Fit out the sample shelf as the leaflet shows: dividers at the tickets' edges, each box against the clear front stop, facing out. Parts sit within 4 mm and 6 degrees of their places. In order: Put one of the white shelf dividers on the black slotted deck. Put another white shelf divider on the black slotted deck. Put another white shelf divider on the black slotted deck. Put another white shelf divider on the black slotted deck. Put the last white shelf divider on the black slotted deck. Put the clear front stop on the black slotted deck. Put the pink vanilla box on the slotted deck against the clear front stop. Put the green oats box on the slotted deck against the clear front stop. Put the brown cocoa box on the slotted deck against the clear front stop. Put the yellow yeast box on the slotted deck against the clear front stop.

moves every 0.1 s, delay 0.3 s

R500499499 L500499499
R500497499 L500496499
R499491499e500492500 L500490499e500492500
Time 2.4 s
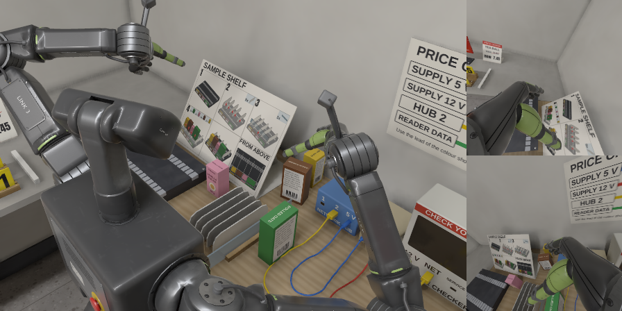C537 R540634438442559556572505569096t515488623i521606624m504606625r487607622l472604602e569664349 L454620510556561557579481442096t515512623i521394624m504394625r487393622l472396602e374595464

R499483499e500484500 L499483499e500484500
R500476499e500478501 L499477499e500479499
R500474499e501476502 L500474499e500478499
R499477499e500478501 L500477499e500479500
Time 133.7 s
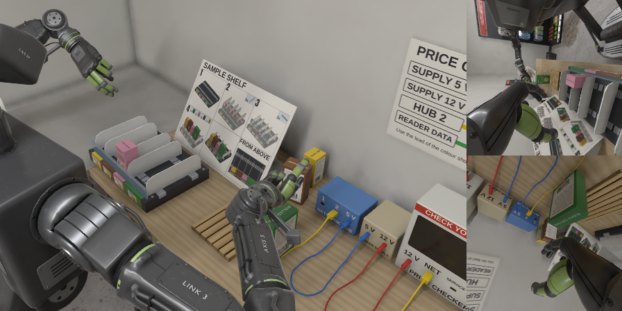C537 R538658441568477570487590542063t515508625i524586625m507586625r490540566l478539560e512643325 L410649533564574519471500596069t515495624i524411625m506411625r490460566l478461560e319628502

R494503499505505517500e500506503
R495503498504504517500e501500502
R495503498504504518500
R495503497504504518500
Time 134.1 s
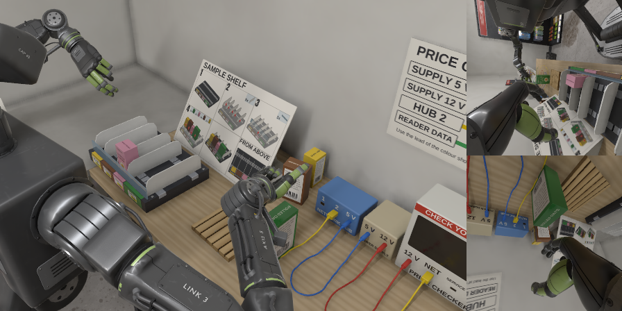C537 R536659440578492562468580550063t515508625i524586625m507586625r490540566l478539560e512647327 L410649533564574519471500596069t515495624i524411625m506411625r490460566l478461560e319628502

R495502497504503518500
R495503497504503518500
R495504497504503518500
R496503497504503518500
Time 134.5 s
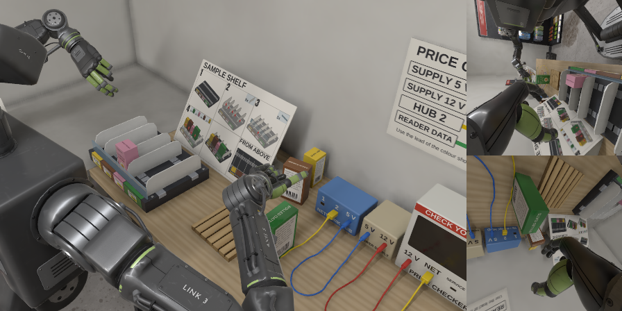C537 R534662440582511557451566558063t515508625i524586625m507586625r490540566l478539560e512645326 L410649533564574519471500596069t515495624i524411625m506411625r490460566l478461560e319628502

R497504497503503519500
R496504497502502519500
R496504497502502518500
R497504496502503518500
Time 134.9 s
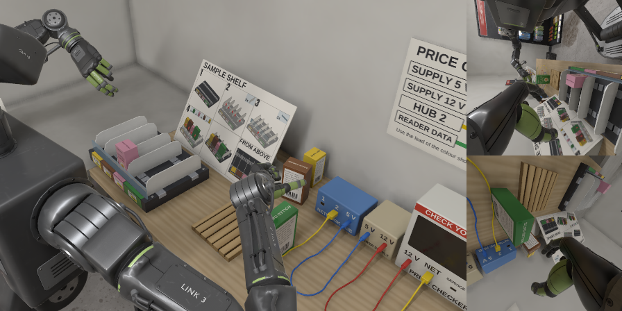C537 R532664439579530554439546564063t515508625i524586625m507586625r490540566l478539560e512642325 L410649533564574519471500596069t515495624i524411625m506411625r490460566l478461560e319628502

R497504496501503518500
R497504497501503518500
R496504497501503519500
R497506497500503518500
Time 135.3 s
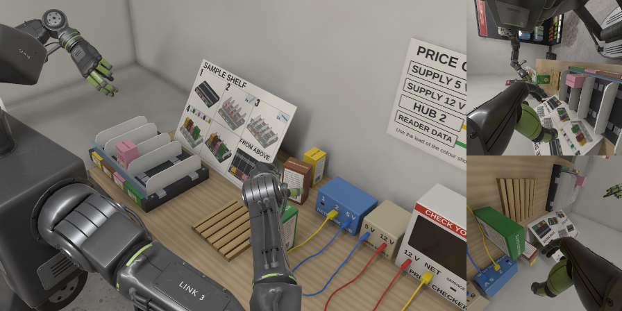C537 R530667437570550552431526568063t515508625i524586625m507586625r490540566l478539560e512638323 L410649533564574519471500596069t515495624i524411625m506411625r490460566l478461560e319628502

R498510497500503514500
R498514497500502510500
R498515498500501506500
R499511499
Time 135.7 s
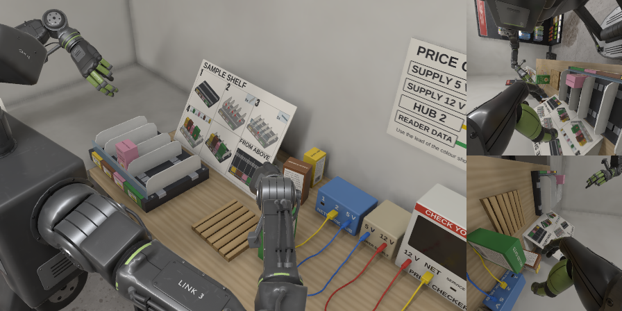C537 R528671437556567549430506571063t515508625i524586625m507586625r490540566l478539560e512638323 L410649533564574519471500596069t515495624i524411625m506411625r490460566l478461560e319628502

R500506499
R499502499500500500500
R499500499
hold
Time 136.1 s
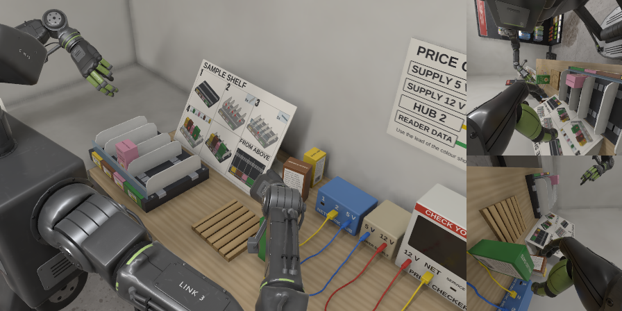C537 R528677436552571549431500572063t515508625i524586625m507586625r490540566l478539560e511640323 L410649533564574519471500596069t515495624i524411625m506411625r490460566l478461560e319628502

hold
hold
hold
R500499498
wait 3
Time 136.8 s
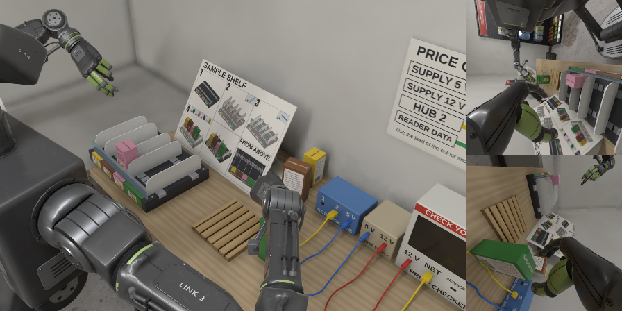C537 R528677436551571549431500572063t515508625i524586625m507586625r490540566l478539560e511639323 L410649533564574519471500596069t515495624i524411625m506411625r490460566l478461560e319628502

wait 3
R499502497e499500499
R499506495e498499497
R499512494e498498497
R500516495t500504500i500496500m500496500
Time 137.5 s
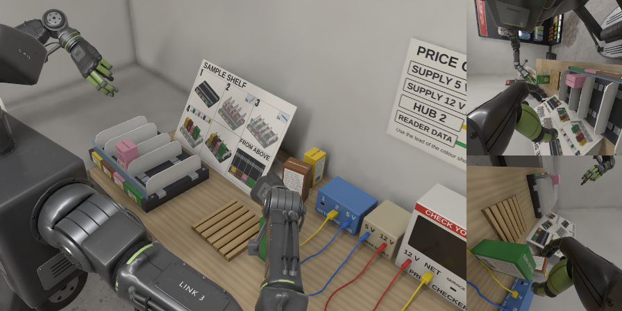C537 R528677436551571549431500572063t515508625i524586625m507586625r490540566l478539560e511639322 L410649533564574519471500596069t515495624i524411625m506411625r490460566l478461560e319628502

R500518497t500505500i500498500m500498500r500500499
R499518498t500503500i500496500m500496500r500500499
R499514499t500506500i500497500m500497500
R499509499t500499500i500499500m500499500r500500501
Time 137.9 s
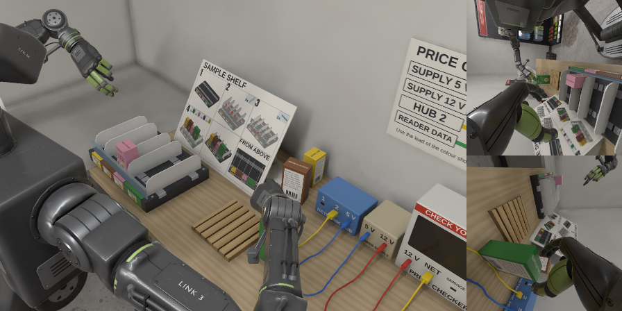C537 R528683434551571549431500572060t515509625i524585625m507585625r490540566l478539560e510640321 L410649533564574519471500596069t515495624i524411625m506411625r490460566l478461560e319628502

R499504499t500499500r500500501
hold
hold
Rt500504500i500495500m500495500
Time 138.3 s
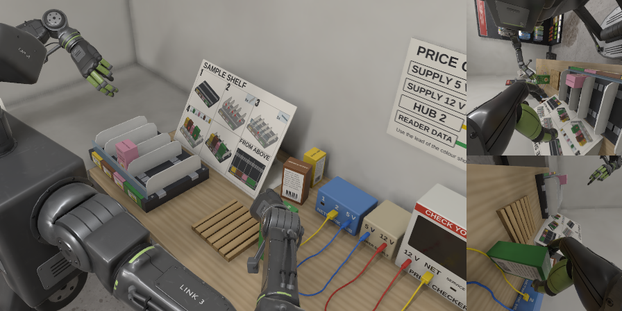C537 R528689434551571549431500572054t515513625i524582625m506582625r490540566l478539560e509643322 L410649533564574519471500596069t515495624i524411625m506411625r490460566l478461560e319628502

R500499499
Rt500505500i500495500m500495500
Rt500504500i500495500m500495500
Rt500504500i500495500m500495500
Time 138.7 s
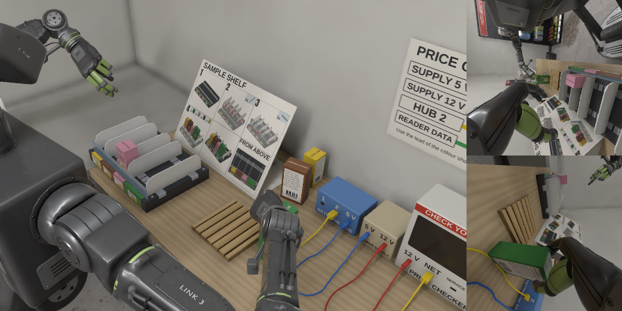C537 R528690434551571549431500572050t515514625i524579626m506579625r490540566l478539560e509643322 L410649533564574519471500596069t515495624i524411625m506411625r490460566l478461560e319628502

Rt500504500i500495500m500495500
Rt500500499i500499500m500499500
Rt500507499i500497499m500497499r500500499l501500499
Rt501515497i499494498m500494498r500500497l501500497
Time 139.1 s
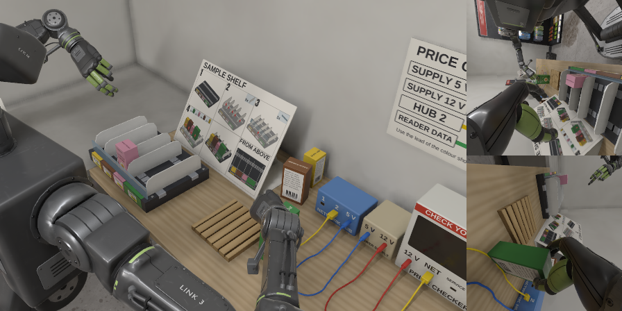C537 R528689434551571549431500572042t515517625i524575626m506575626r490540566l478539560e509643322 L410649533564574519471500596069t515495624i524411625m506411625r490460566l478461560e319628502

Rt501520496i499491498m500492497
Rr500500497
Ri499490499m499491498r500500497l501501497
hold
Rr500500497
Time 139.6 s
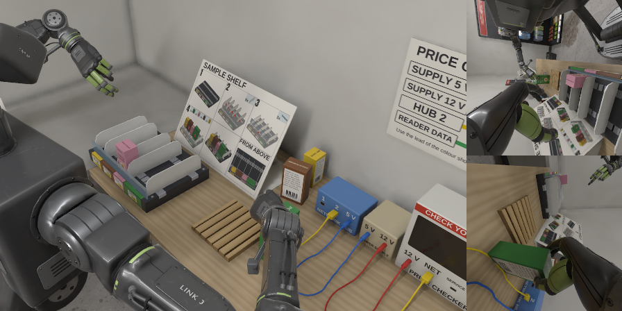C537 R528690434551571549431500572040t515520624i524574625m507574625r490540563l479539557e509643322 L410649533564574519471500596069t515495624i524411625m506411625r490460566l478461560e319628502

Rr500500497l500500498
R499498499
R499492499r500501497l500500498
R497485500500499500500
R491479504501495500500
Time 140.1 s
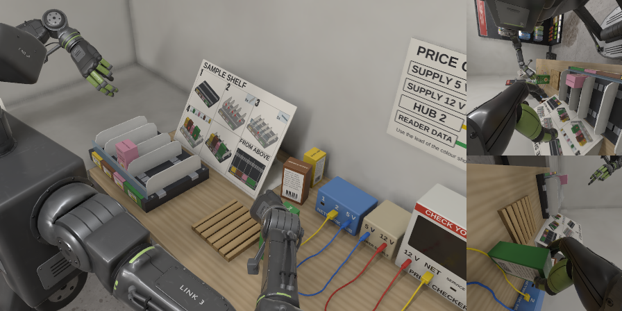C537 R528690434551571549431500572039t515519624i523574625m506574625r490540560l479540554e509643322 L410649533564574519471500596069t515495624i524411625m506411625r490460566l478461560e319628502

R483475509501491500500r500501499l500501499
R474478514500488500500
R467483518500485500500
R464486520501483499500r499501499l500501499
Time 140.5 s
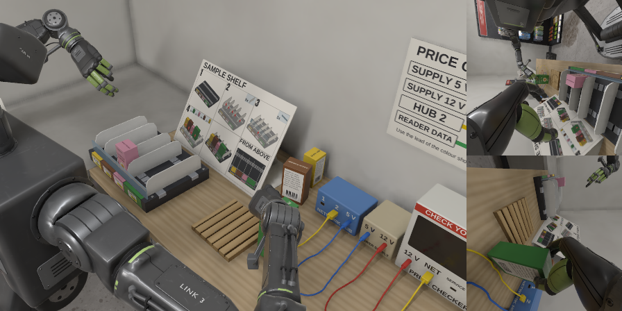C537 R525683436549571551427500569039t516519624i523574626m506574625r490541557l479540552e510642323 L410649533564574519471500596069t515495624i524411625m506411625r490460566l478461560e319628502

R464486520501482499500
R463486520500482500500
R464486520500482500500
R465487520500482500500
